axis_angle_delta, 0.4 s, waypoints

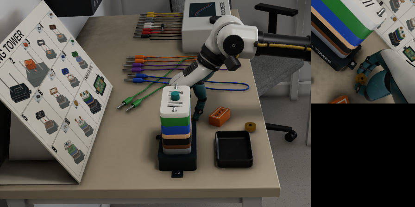R 539 -409 866, 0 0 -100, 100 9 0, 20, tips 15 29 124, 24 64 126, 6 64 125, -10 43 56, -22 41 51. Base. Camera 599 524 1441, 1 -87 -50, -100 3 -8

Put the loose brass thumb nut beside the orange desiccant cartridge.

position: 0.0 0.0 0.0; gripper: 4.1; thumb: 0.0 -1.0 0.0; index: 0.0 1.1 0.0; middle: 0.0 1.1 0.0; ring: 0.0 -0.3 0.3; little: 0.1 -0.3 0.3
base: 0.0 0.0 0.0
